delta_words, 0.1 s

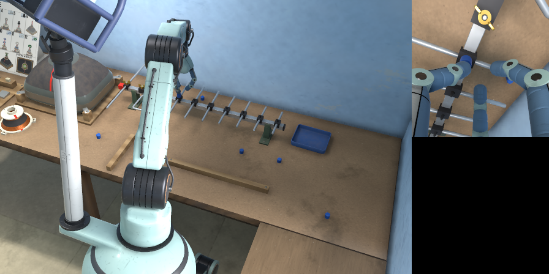R -91 1075 1454, -1 100 0, 46 0 89, 28, tips 0 -21 146, 19 11 147, -19 11 146. Base. Camera 1915, 0 68 74, 100 0 0

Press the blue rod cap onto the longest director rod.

R down 11 tipaway 0 open 1t500500500i501500500m499501500 B500500500
